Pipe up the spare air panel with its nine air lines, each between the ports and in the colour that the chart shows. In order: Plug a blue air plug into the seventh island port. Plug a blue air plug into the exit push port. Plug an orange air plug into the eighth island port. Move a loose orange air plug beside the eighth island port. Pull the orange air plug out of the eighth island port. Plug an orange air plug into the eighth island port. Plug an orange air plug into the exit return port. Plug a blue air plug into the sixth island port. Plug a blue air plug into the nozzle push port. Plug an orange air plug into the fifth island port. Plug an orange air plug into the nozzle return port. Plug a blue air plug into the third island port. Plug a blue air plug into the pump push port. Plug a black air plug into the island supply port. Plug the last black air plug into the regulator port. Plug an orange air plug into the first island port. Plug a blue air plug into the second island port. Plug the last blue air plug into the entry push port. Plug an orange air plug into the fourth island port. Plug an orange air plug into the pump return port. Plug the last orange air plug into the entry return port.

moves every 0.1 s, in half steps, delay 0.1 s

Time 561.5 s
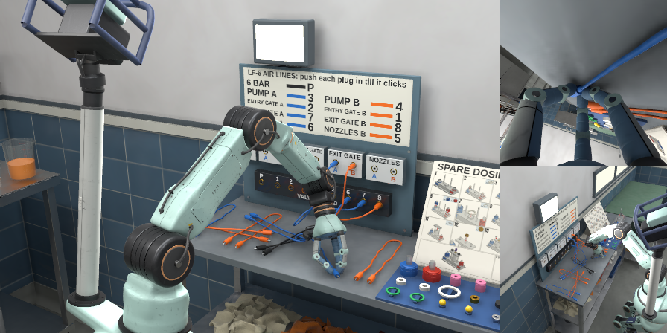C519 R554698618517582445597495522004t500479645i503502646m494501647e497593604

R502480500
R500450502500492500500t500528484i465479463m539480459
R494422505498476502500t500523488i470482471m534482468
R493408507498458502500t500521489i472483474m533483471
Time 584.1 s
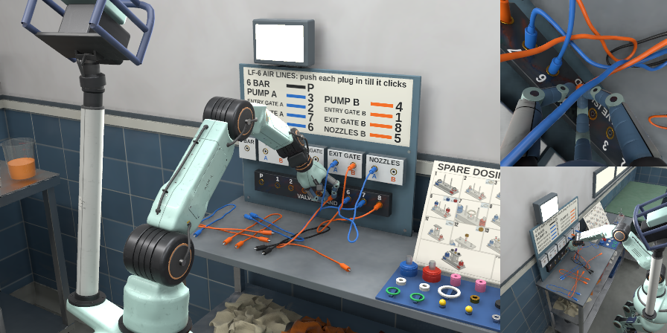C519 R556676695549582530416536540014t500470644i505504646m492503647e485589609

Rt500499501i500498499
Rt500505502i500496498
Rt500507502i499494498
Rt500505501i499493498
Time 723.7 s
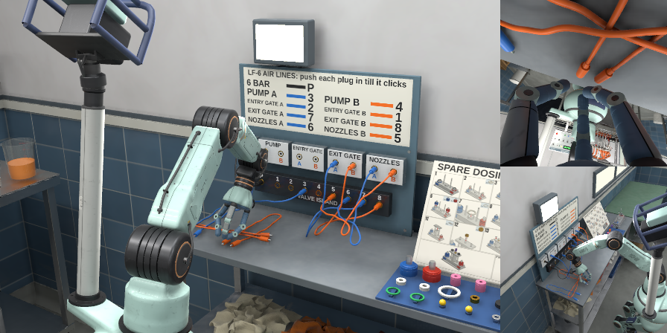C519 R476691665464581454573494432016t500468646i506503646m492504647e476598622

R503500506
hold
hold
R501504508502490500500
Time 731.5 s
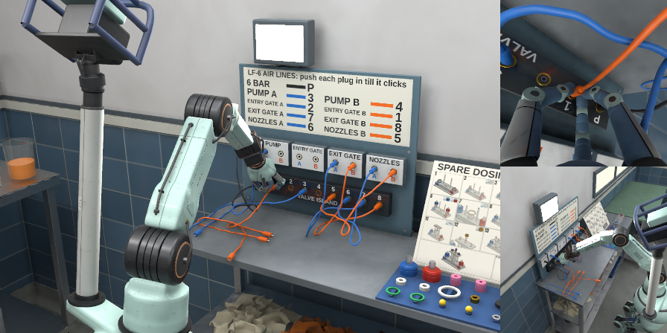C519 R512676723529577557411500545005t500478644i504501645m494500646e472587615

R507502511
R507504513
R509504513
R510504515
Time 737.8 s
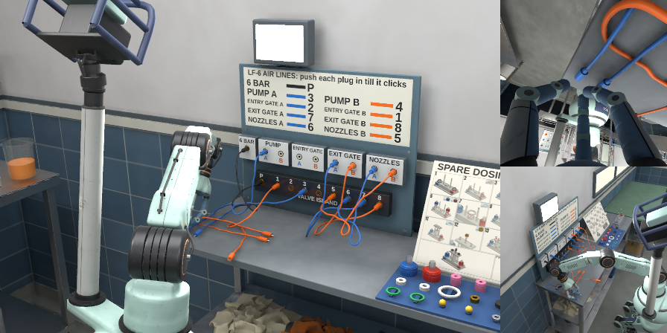C519 R445692690472582450583495445016t500468647i507503646m492504647e457620638

hold
hold
R501504506502500500500
R503508512
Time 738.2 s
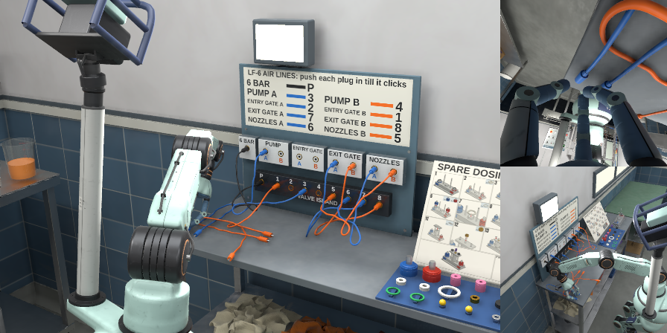C519 R444692690471581450583495444016t500468647i507503646m492504647e457620638

R503512508502500500500
R500516504
R498518500
R498520500
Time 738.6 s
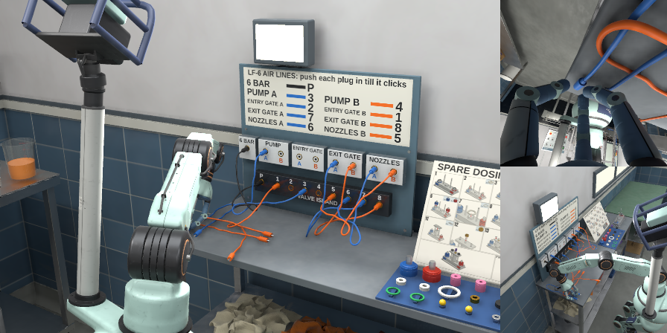C519 R445695692471582451583495444016t500468647i507503646m492504647e457623639

R498522500
R500522500
R500514500
Rt500501500i503500501
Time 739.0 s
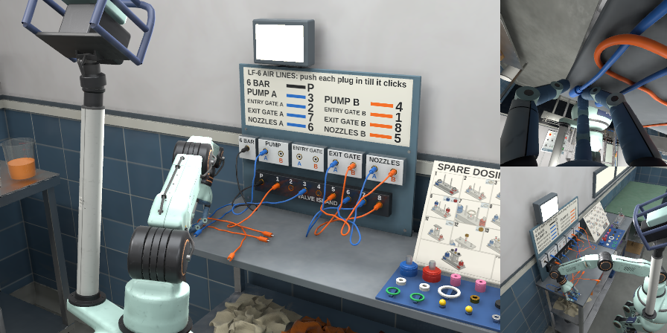C519 R445698692471582451583496444015t500468646i503503644m491504648e457625640

Ri505501502
Rt500502500i507501503
Rt500504501i501499503m506498499
R500510500t500500501
Ri502500502m504499498
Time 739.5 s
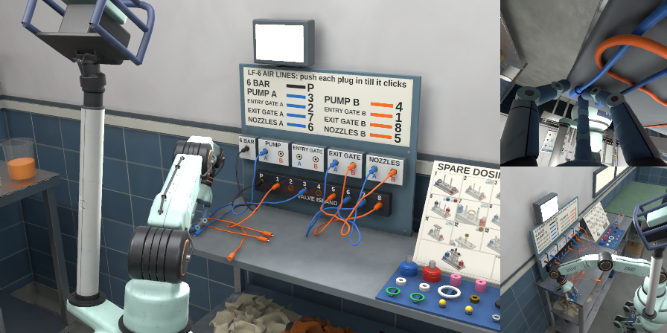C519 R445698692471582451583496444014t500469647i502503645m491504649e457625640

Rt500514495i489492491m520490487
Rt500529487i474484475m536481469
Rt500538479i466480461m543477454
Ri466484464m541482457
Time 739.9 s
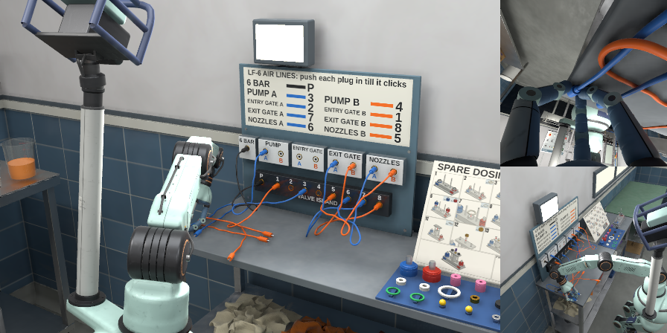C519 R444698692471582451583497444009t500472646i502497643m494497646e457625640

Rt500534481i466485465m540484459
hold
hold
R504490498500500498500
R502468500502498500500
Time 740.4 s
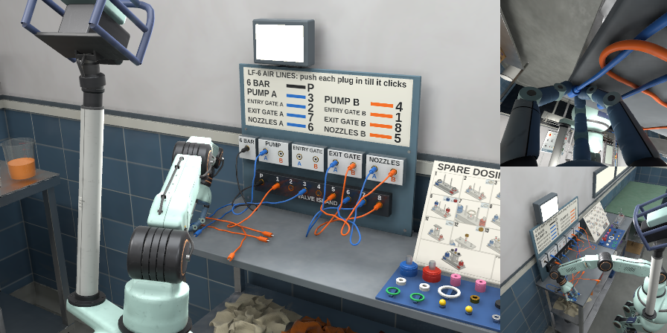C519 R444698692470582451583497444009t500473645i502497642m494497646e457624639

R508436497512486495500
R516416494519472490500t500530484i468485468m538484462
R523412492523458490500t500524489i473488477m533486471
R529420493523444492500t500526486i470485472m536484466
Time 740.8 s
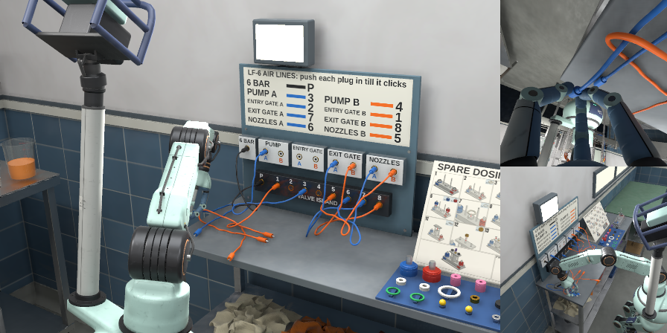C519 R448683691483589458592499461006t500475645i502499643m493499646e455609634

R531432493521434494500t500530483i468484466m539483460
R533442493518428498500t500525487i472486474m535485468
R531450491514426501500t500522490i475488478m532487473
R533456493510424503500
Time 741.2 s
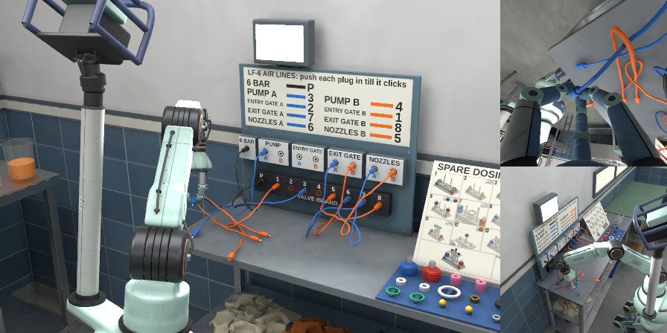C519 R455670690504595468599499511007t500475645i502499643m493499647e453594625

R535460492506424503500
R539464490504426502500t500524488i473487476m534486470
R543468492500426500500t500527486i470485471m537484465
R550470493496426496500t500530483i467484466m539482460
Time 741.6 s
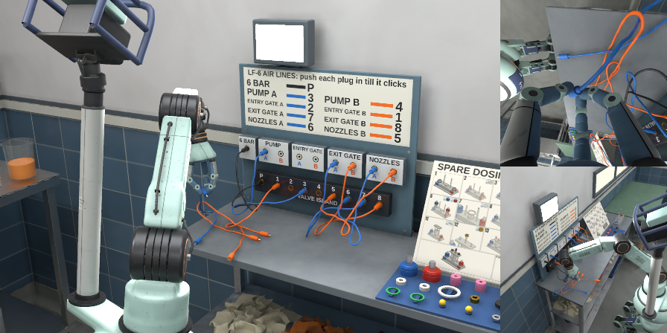C519 R464662688518596478578500563007t500475645i502499643m493499647e454585617

R556476494493428493500t500531482i466483464m540482457
R560478494493428491500t500529484i468484467m538483461
R564482493493426487500t500523488i473487476m534486470
R563490491492428485500t500526486i470485471m536484465
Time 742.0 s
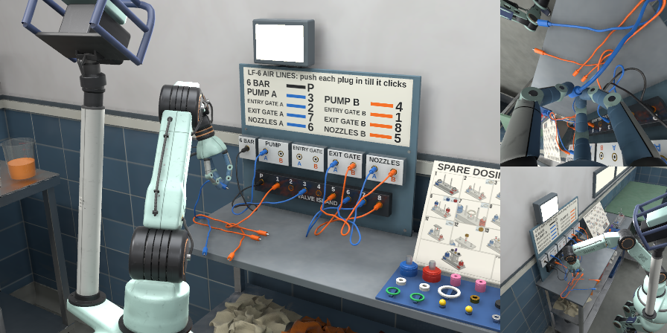C519 R476658687532594486540500592006t500475645i502499643m493499646e455581613

R567498485494430484500t500530483i468484466m539482460
R572504481496430482500t500531482i466483464m540482457
R578508478498432482500
R576512478500434482500
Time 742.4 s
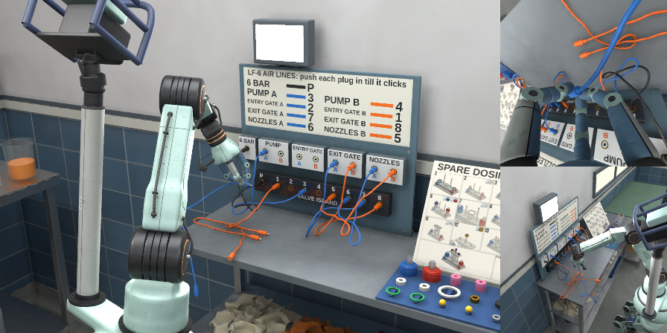C519 R491658684547588504488502599006t500475645i502499643m493499646e458573602

R571516491502434484500
R564522512503432486500
R550528541503436488500
R539534568501442490500
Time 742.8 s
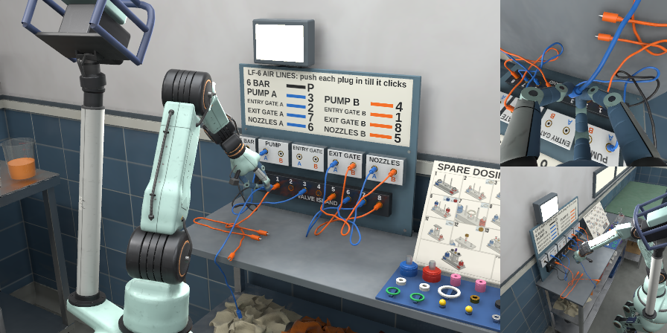C519 R507662687547582533437505578006t500475645i502499643m493499646e463568593

R534544581501452492500
R535550585501462494500
R536548579500474496500
R533544571500486498500
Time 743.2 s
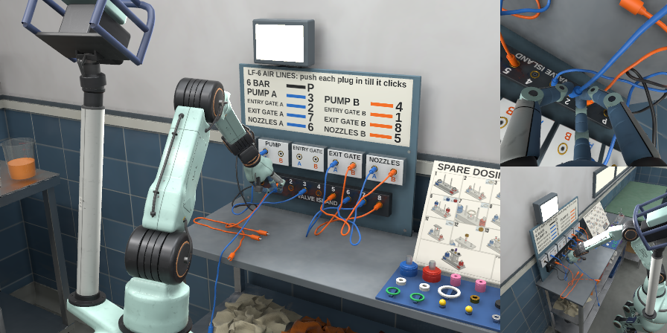C519 R515672704540580545418509556006t500475645i502499643m493499646e470578605

R525528552502494500500
R517512530
R509502513t500529484i468484467m538483461
Rt500523489i473487476m534486470
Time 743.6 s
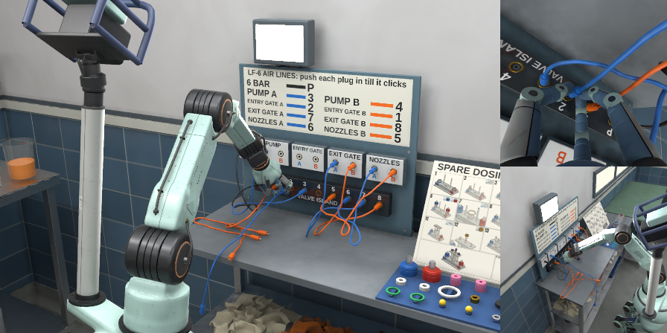C519 R519676712538580547416509554006t500475645i502499643m493499646e472584611

Rt500521490i475488478m532487473
hold
hold
hold
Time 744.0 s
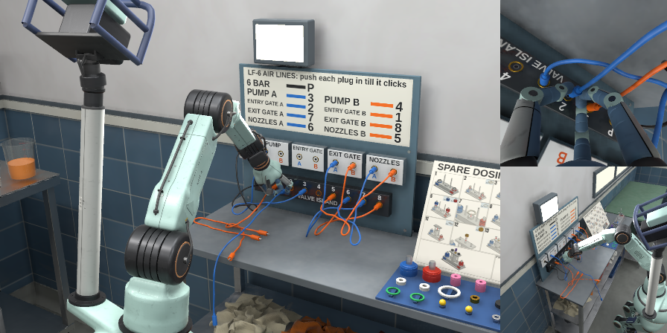C519 R519676712539580547416509554006t500475645i502499643m493499647e472584611

hold
hold
hold
hold
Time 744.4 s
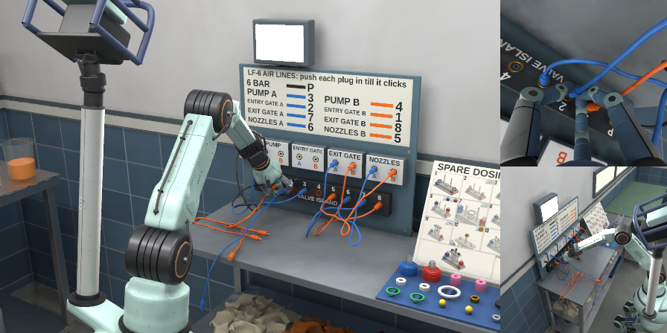C519 R519676712539580547416509554006t500475645i502499643m493499647e472584611

hold
hold
hold
hold
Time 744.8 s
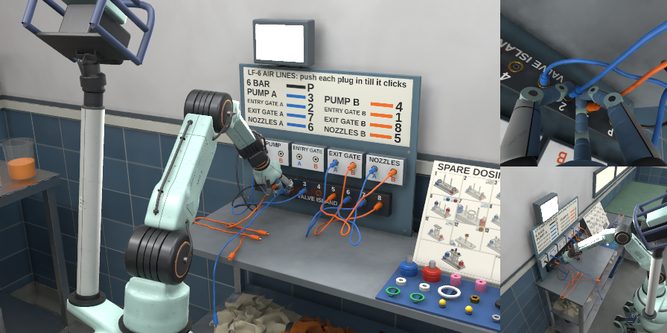C519 R519676712539580547416509554006t500475645i502499643m493499647e472584611

hold
hold
hold
hold
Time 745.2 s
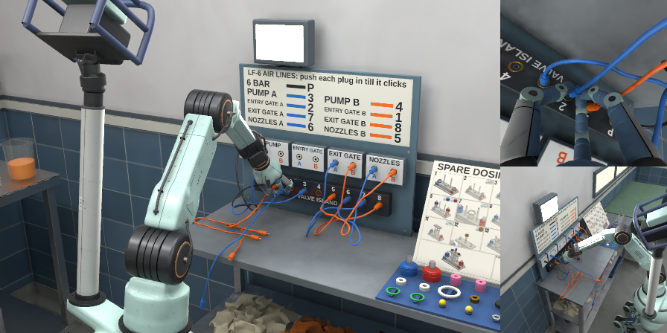C519 R519676712539580547416509554006t500475645i502499643m493499647e472584611

hold
hold
hold
hold
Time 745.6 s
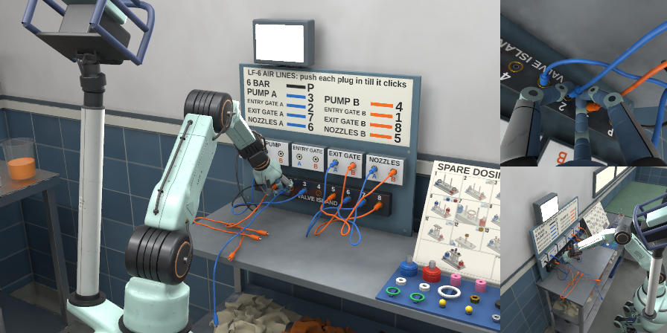C519 R519676712539580547416509554006t500475645i502499643m493499647e472584611

hold
hold
hold
hold
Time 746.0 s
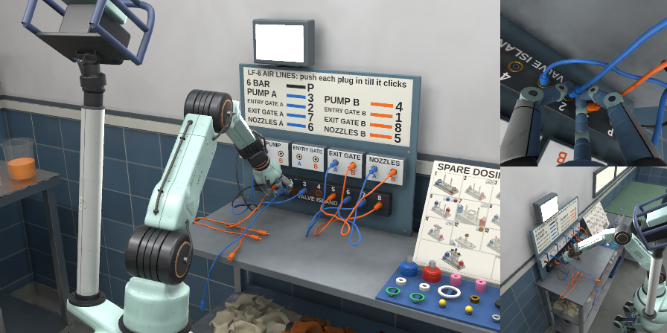C519 R519676712539580547416509554006t500475645i502499643m493499647e472584611

hold
hold
hold
hold
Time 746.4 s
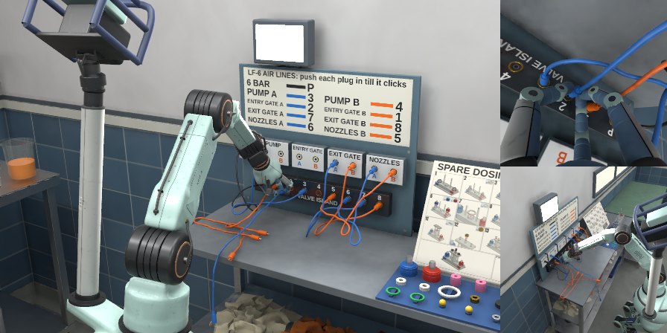C519 R519676712539580547416509554006t500475645i502499643m493499647e472584611

hold
hold
hold
hold
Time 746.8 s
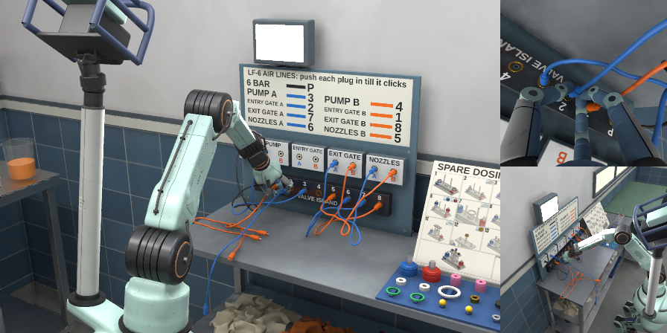C519 R519676712539580547416509554006t500475645i502499643m493499647e472584611

hold
hold
hold
hold
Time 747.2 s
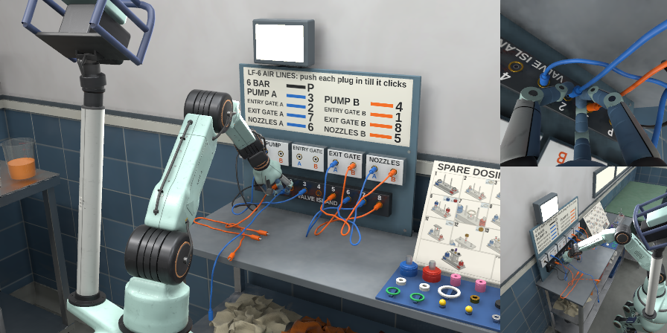C519 R519676712539580547416509554006t500475645i502499643m493499647e472584611

hold
hold
hold
hold
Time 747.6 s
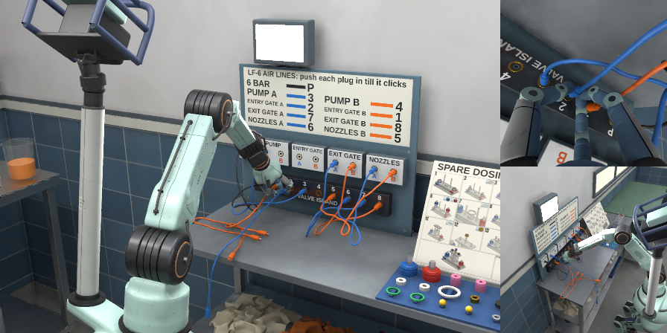C519 R519676712539580547416509554006t500475645i502499643m493499647e472584611

hold
hold
hold
hold
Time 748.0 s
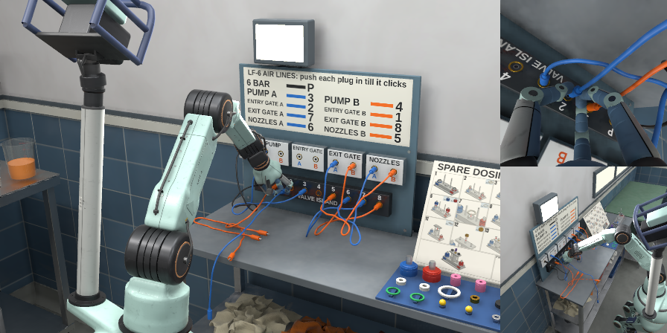C519 R519676712539580547416509554006t500475645i502499643m493499647e472584611

hold
hold
hold
hold
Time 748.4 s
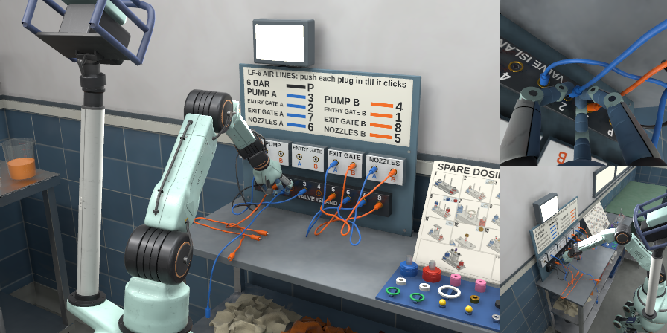C519 R519676712539580547416509554006t500475645i502499643m493499647e472584611

hold
hold
hold
hold
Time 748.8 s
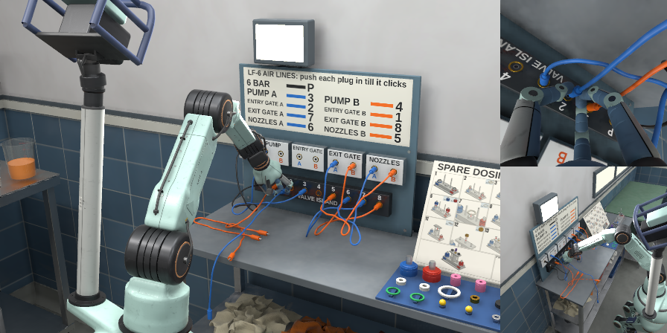C519 R519676712539580547416509554006t500475645i502499643m493499647e472584611

hold
hold
hold
hold
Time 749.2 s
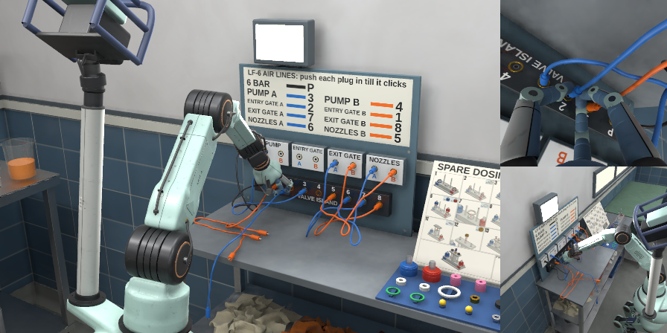C519 R519676712539580547416509554006t500475645i502499643m493499647e472584611

hold
hold
hold
hold
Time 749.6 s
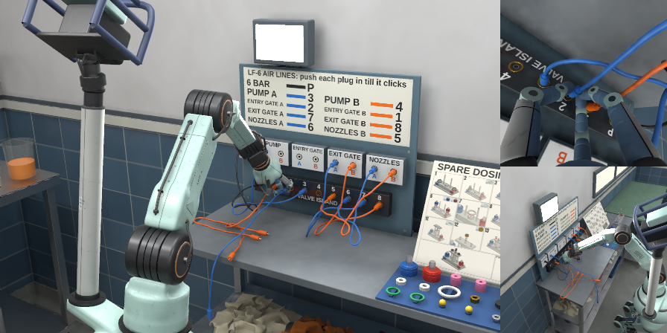C519 R519676712539580547416509554006t500475645i502499643m493499647e472584611

hold
hold
hold
hold
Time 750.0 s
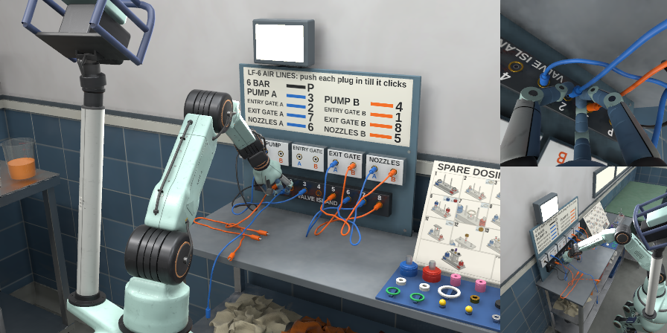C519 R519676712539580547416509554006t500475645i502499643m493499647e472584611

hold
hold
hold
hold
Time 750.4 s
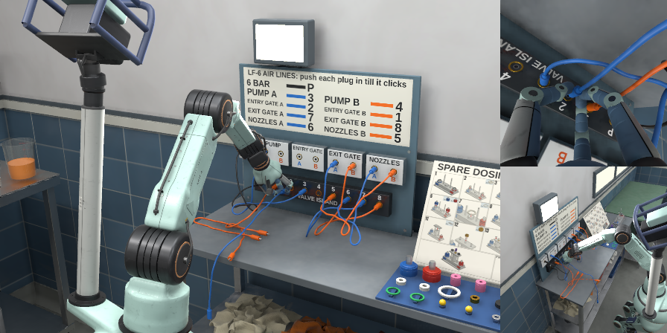C519 R519676712539580547416509554006t500475645i502499643m493499647e472584611

hold
hold
hold
hold
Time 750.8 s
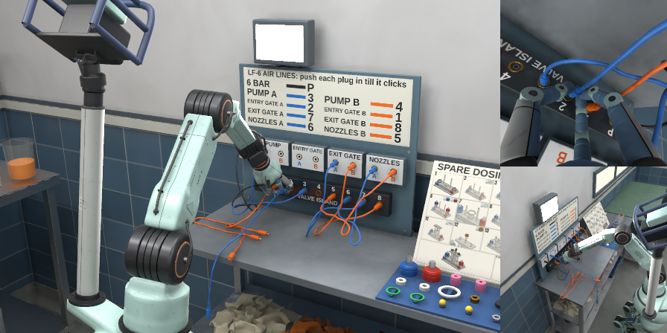C519 R519676712539580547416509554006t500475645i502499643m493499647e472584611

hold
hold
hold
hold
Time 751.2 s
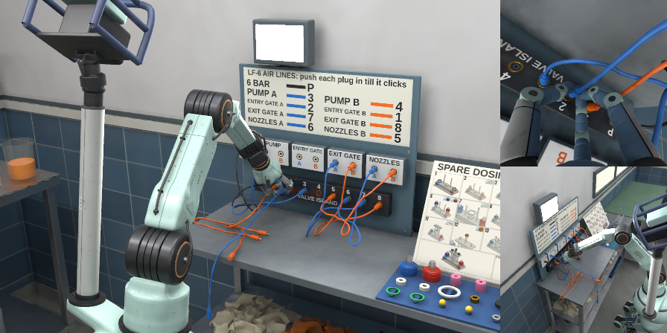C519 R519676712539580547416509554006t500475645i502499643m493499647e472584611

R507502505500492500500
R513502509500486500500
R513502511
R509500511
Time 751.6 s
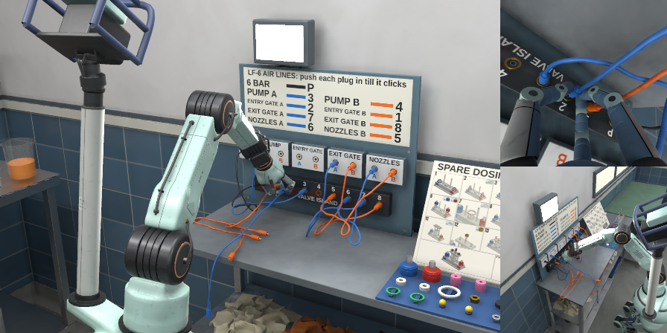C519 R521676714536580549413509549006t500475645i502499643m493499647e474585612

R507500511
R507500511
R507500509
R505502510
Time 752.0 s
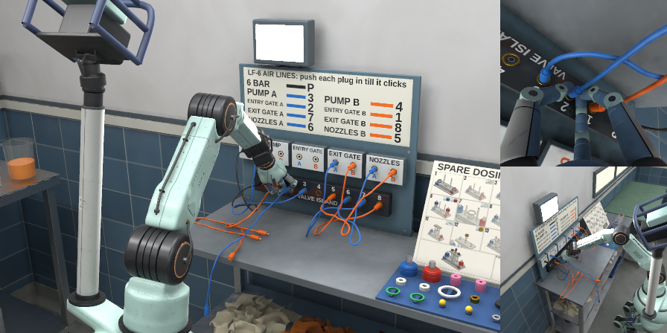C519 R522676716536580549413509549006t500475645i502499644m493499647e474586613

Rt500525487i471486473m535484467
R503500506t500528485i468484469m538483463
R502500504t500531482i466483463m540481457
hold
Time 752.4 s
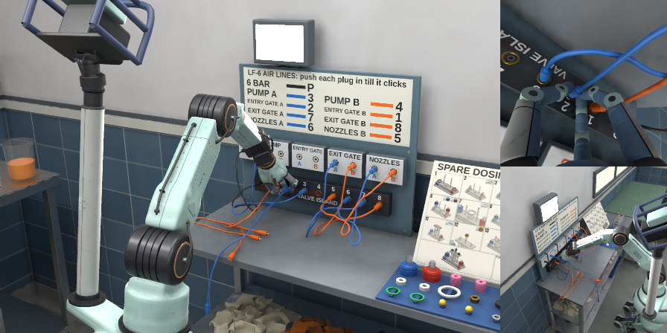C519 R522676716536580549413509549006t500476645i502499643m494499647e475587613

hold
Ri466482464
Rt500530483
hold
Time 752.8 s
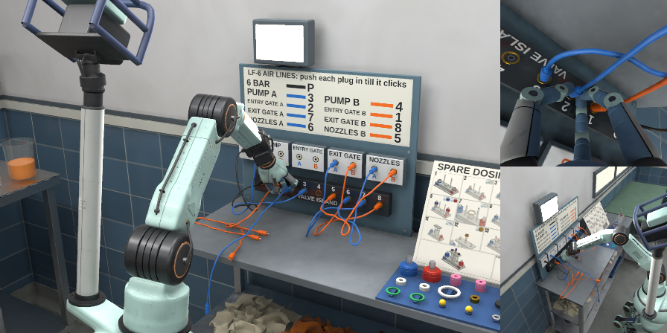C519 R522676716536580549413509549005t500476645i502500643m493499647e475587613

hold
hold
hold
hold
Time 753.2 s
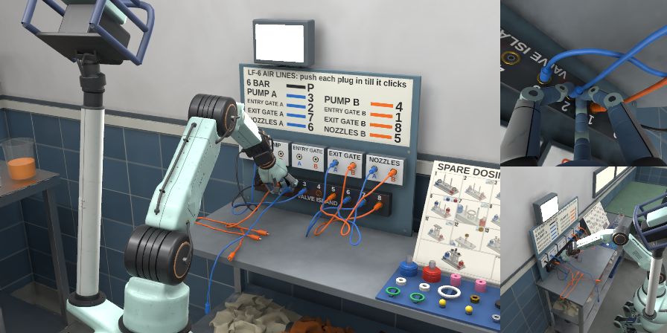C519 R522676716536580549413509549005t500476645i502500643m493499647e475587613

hold
hold
Ri467482464
hold
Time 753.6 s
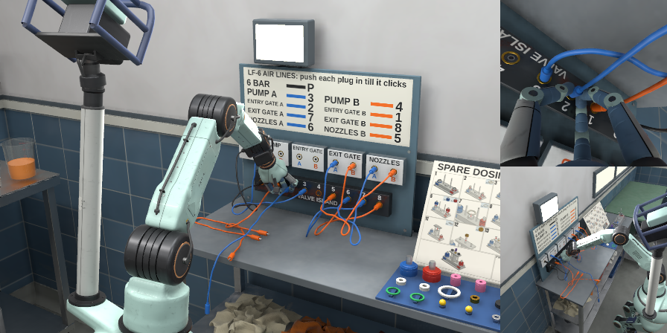C519 R522676716536580549413509549005t500476645i502500643m493499647e475587613

hold
hold
hold
hold
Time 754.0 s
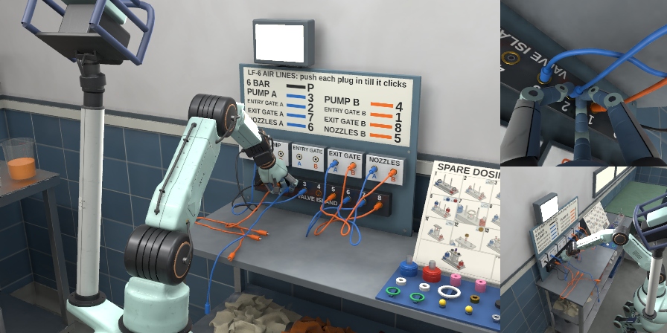C519 R522676716536580549413509549005t500476645i502500643m493499647e475587613

hold
hold
hold
hold
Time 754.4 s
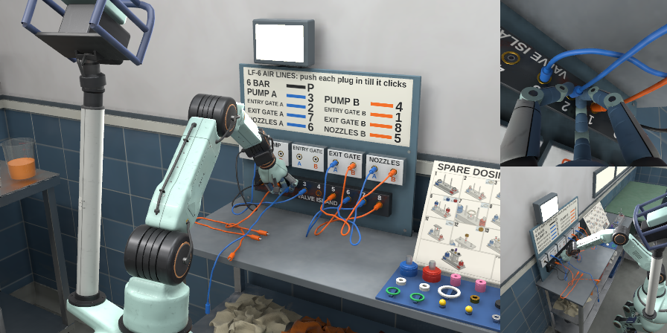C519 R522676716536580549413509549005t500476645i502500643m493499647e475587613

hold
hold
hold
hold
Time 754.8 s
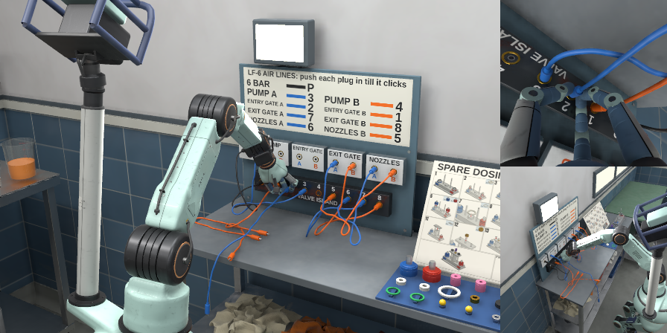C519 R522676716536580549413509549005t500476645i502500643m493499647e475587613

hold
hold
hold
hold
